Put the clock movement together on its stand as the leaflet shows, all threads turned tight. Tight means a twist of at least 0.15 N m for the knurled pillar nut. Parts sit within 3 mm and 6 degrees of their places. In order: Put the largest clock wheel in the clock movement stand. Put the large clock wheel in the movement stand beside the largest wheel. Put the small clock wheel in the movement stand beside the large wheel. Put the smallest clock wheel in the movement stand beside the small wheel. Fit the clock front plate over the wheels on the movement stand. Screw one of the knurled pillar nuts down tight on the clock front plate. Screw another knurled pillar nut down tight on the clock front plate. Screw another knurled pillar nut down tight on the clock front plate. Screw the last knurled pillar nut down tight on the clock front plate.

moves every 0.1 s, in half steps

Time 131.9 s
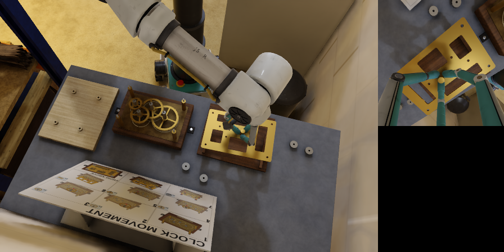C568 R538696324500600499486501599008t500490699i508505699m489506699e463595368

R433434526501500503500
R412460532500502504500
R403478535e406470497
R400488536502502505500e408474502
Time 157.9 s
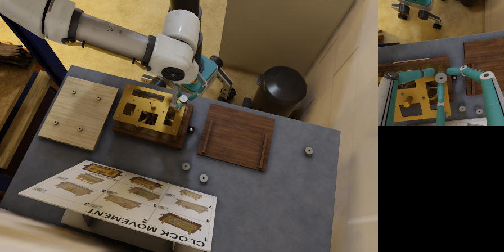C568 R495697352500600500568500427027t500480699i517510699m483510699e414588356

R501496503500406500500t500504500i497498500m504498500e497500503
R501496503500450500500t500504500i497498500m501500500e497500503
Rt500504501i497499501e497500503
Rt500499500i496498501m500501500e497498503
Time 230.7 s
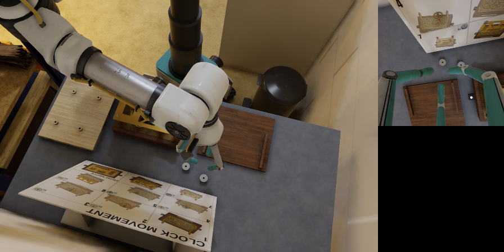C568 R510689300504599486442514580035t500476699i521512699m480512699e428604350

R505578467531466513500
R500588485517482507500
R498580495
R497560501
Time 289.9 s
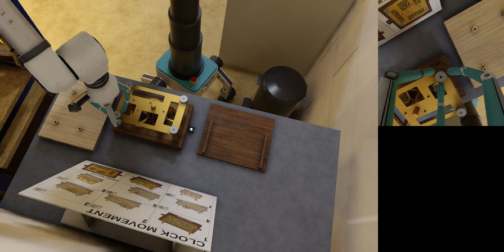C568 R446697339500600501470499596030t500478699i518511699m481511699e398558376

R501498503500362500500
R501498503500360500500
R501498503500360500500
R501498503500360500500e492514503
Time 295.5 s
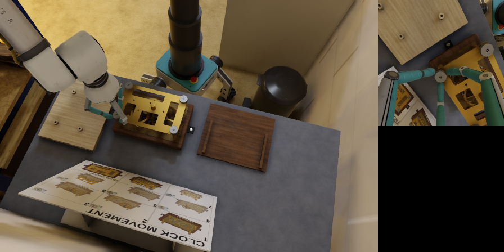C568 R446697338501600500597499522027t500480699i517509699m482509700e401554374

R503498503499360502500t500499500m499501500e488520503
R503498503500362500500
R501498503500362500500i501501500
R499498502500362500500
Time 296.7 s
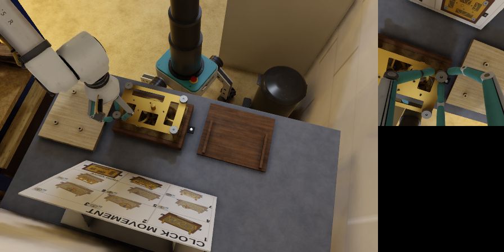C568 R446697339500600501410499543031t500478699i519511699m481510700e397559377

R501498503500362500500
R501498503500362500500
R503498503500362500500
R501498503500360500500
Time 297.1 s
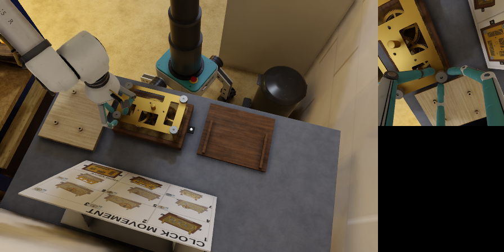C568 R446697338499600500407500464031t500478699i519511699m481510700e396561377

R501498503500360500500e495512502
R500498504500360500500
R501498503500360500500
R501496503500360500500t500502500i498499500m503499499
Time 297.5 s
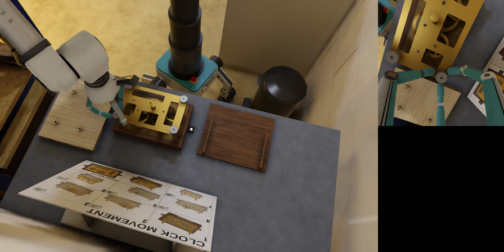C568 R446697339500600500473500404031t500478699i519511699m481510700e395561378

R501496503500360500500t500504500i496498500m505498499e494510504
R501498503500368500500t500504500m505498500
R501498503500406500500t500504500i497498500
Rt500504500i497498500m499501500
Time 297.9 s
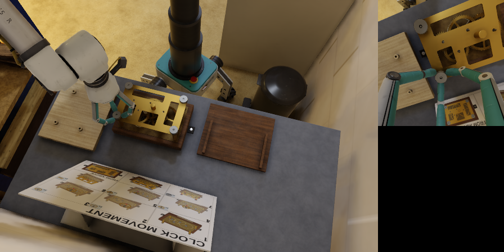C568 R446697339500600500547500412022t500483699i515509699m484509700e395562379

Rt500504500i497498500
Rt500501500i498499500m504498499
Rt500506497i493496497m510494497
R502498501500506500500t500505498i494496498m509495498
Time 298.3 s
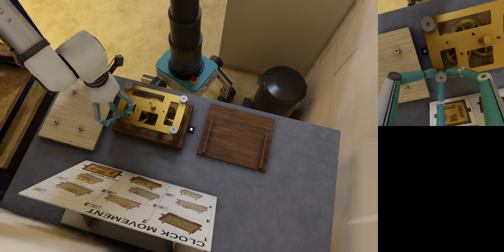C568 R446697339500600500553500415020t500484699i514508699m485509699e395562379

R501498503500544500500t500507498i493495497m509495498
R501498503500588500500t500508498i491495497m510494497
R501498503500622500500i490495496m510494496e502500496
R504498502500636500500i489495496m509492496
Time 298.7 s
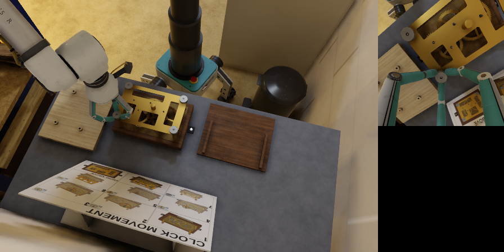C568 R446697339500600500505500400019t500485699i515507699m486509699e395561378

R502498501500640500500i488495496m509492496
R501498503499640502500t500508497e502502494
R501498503499638502500
R503498503500638500500
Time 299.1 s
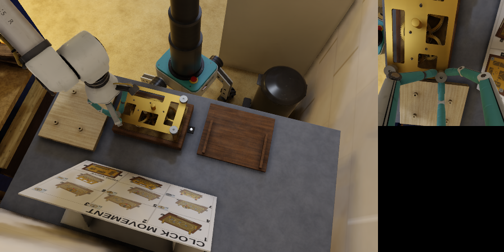C568 R446697338499600500431500428019t500485699i514507699m486509699e396561378

R501498503498640499500
R501498503498640499500e504500495
R501498503500640500500m509491497
R501498503500638500500
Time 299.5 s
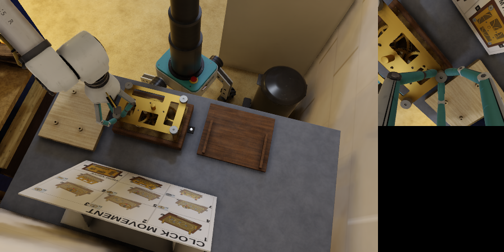C568 R446697338500600500400500502019t500485699i514507699m486509699e396560377

R501498503500638500500
R501498503500638500500e504500495
R503498503500640500500
R501498503500640500500
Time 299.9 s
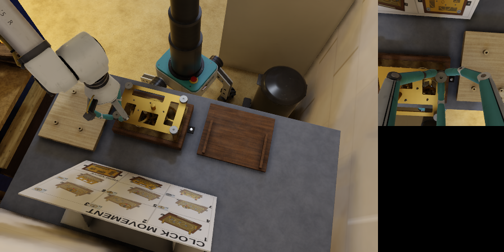C568 R446697338500600501433499574019t500484699i514507699m486508699e397559376

R501498503500640500500
R503498503500640500500e504498495
R503498503500640500500
R503498503498638499500
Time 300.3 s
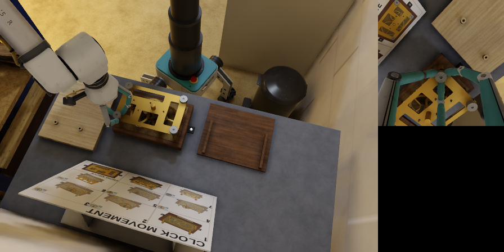C568 R446697338500600501509499600019t500484699i514507699m486508699e398558376

R501498503500638500500t501509498i487495496m509491496
R503498503500638500500m509490496e507496494
R503496503500640500500
R501498503500640500500t501510497m509491496
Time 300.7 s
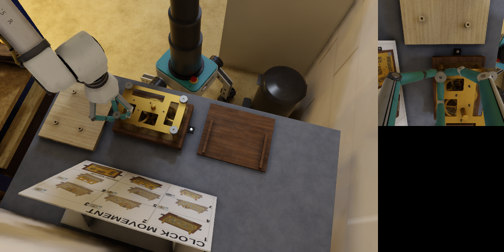C568 R446697339501600500579499562019t500484699i514507699m486507699e400556375

R501498503500640500500
R502498501500640500500e508496491
R504498502500638500500t501508497i490496496m508492496
R501498503500632500500t501506498i493497497m506494497
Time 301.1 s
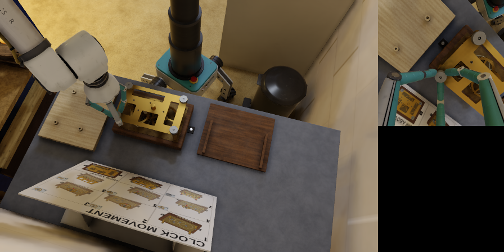C568 R446697339500600500600500495019t500484699i514507699m486507699e402554374

R501498503500596500500t500502499i497499499m502498499
R501496503500548500500t500499500i501500500m500500501
R501496503500476500500t500499500i501501500m499501500
R501498503500416500500t500498500i501501500m498501500e487518505
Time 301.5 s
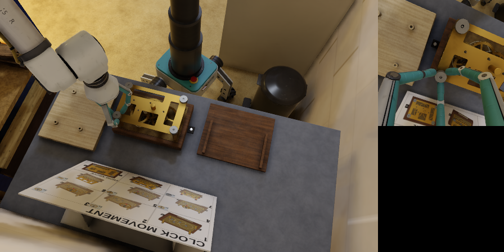C568 R446697338500600500594500465023t500482699i516508699m484508700e403552373

R501498503500376500500t500498500i501501500m498501499
R503498503500362500500t500497500i502501500m497501500
R501498503500360500500i503502500m497502500
R501498503500360500500t500498500m498502500e484520506
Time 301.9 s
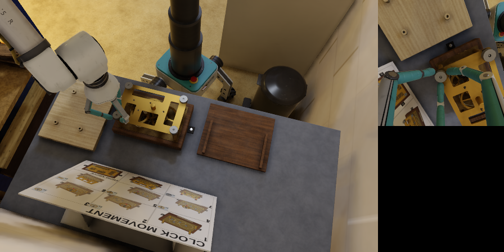C568 R446697338501600500590499543029t500479699i518510699m481510699e401555374

R501498503500358500500
R501498503500358500500
R501498503499358502500
R501498503497358501500e489516506
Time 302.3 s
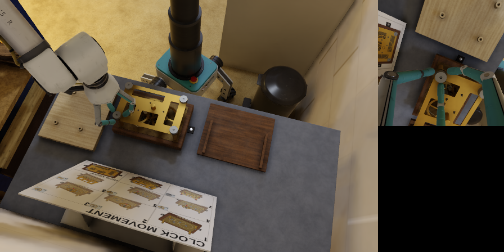C568 R446697338500600501529499596031t500478699i519510699m481511699e399557375

R503498503498358499500
R501498503500358500500
R501496503500360500500
R501498503500360500500
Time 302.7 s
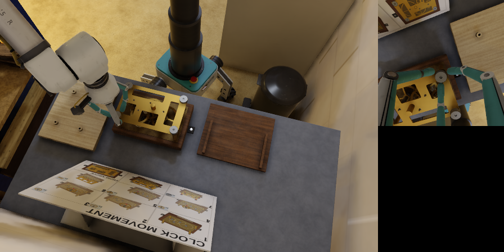C568 R446697338500600501449500586031t500478699i519510699m481511699e398558376

R503498503500360500500e492514503
R501498503500358500500
R501498503500358500500
R501498503500358500500
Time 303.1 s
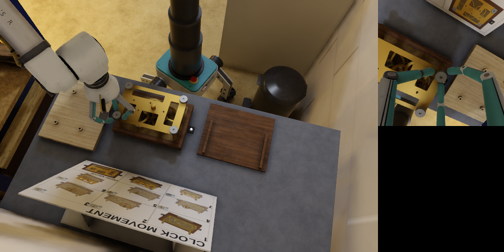C568 R446697338500600501402500520031t500478699i519510699m481511699e397560377

R503496503500358500500e492512503
R503496503500358500500
R501498503500358500500
R501498503500360500500
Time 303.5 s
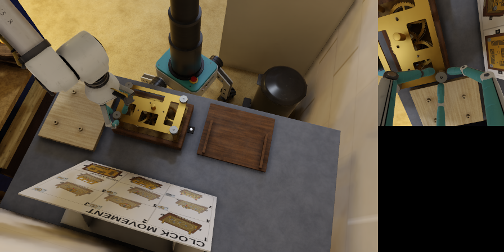C568 R446697339500600500414500449031t500478699i519510699m481511699e396561377

R501498503500360500500
R501498503500358500500t500502500i498500500m502499500e495510502
R501498503500358500500t500504500i496498500m504498500
R501498503500366500500
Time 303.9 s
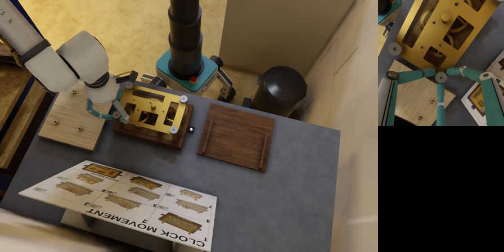C568 R446697338500600500490500401025t500481699i516509699m483510699e395562378

R501498503500406500500t500504500i497498500m504498500
R501498503500450500500t500504500i496498500m504498500
Ri501500500m504498500
Rt500502499i496497498m505498498
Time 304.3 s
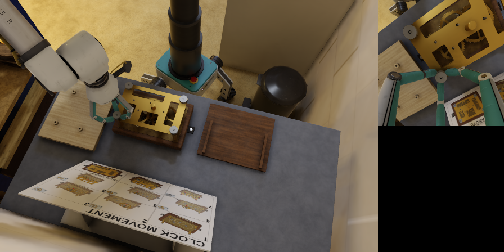C568 R446697339500600500521500402021t500484700i515509700m485508700e395562378

Rt500506497i490494496m510495496
R504498502498506499500t500507497i489493496m511495496
R503498503498542499500e497504501
R501496503500584500500t500507498
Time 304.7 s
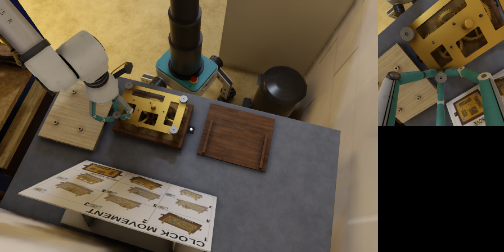C568 R446697338500600499509499400019t500484698i514508699m486508699e395562378

R501496503500616500500m511495496
R503496503500628500500t500507498i489495496m510493496e502502496
R503498503500630500500i489497497m508493497
R503496503500632500500
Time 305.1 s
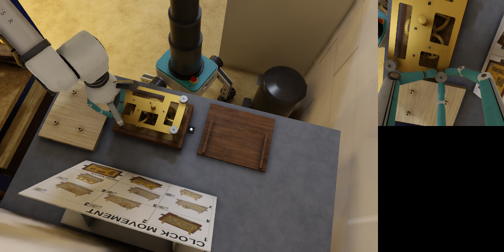C568 R446697339500600500440500420019t500484698i514507699m487509699e395561378

R501496503500632500500
R502496501500632500500
R501498503500632500500e504502495
R501498503500632500500
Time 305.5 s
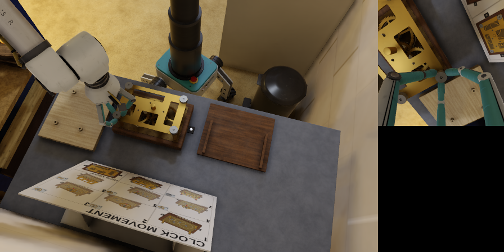C568 R446697338500600500403500476019t500484698i514508699m486508699e396560377

R501496503500632500500
R501496503500630500500
R501496503500630500500e504500495
R501496503500630500500
